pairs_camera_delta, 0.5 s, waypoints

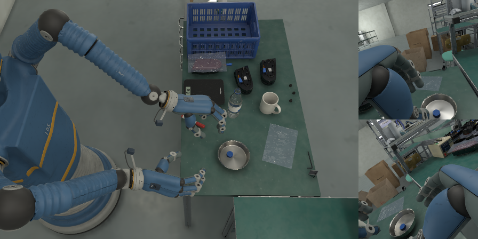R 40 187 1288, 60 -34 73, 75 55 -36, 101, tips 26 11 198, 37 138 199, 7 138 199, -22 138 194. L 135 49 1328, 41 66 63, -90 39 18, 55, tips 26 -34 198, 41 -115 199, 11 -115 199, -18 -64 106. Camera 2124, -4 -51 -86

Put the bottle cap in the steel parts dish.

R: position x=-1 y=+3 z=-2 rotation rx=+0.0 ry=+0.1 rz=+0.1 grip=+1 thumb thumb_x=+0 thumb_y=+0 thumb_z=+0 middle middle_x=+0 middle_y=+0 middle_z=+0 ring ring_x=+0 ring_y=+0 ring_z=+0 | L: position x=-5 y=+1 z=-2 rotation rx=-0.1 ry=-0.3 rz=+0.7 grip=+1 thumb thumb_x=+0 thumb_y=+0 thumb_z=+0 index index_x=+0 index_y=+0 index_z=+0 middle middle_x=+0 middle_y=+0 middle_z=+0 ring ring_x=+0 ring_y=+0 ring_z=+0
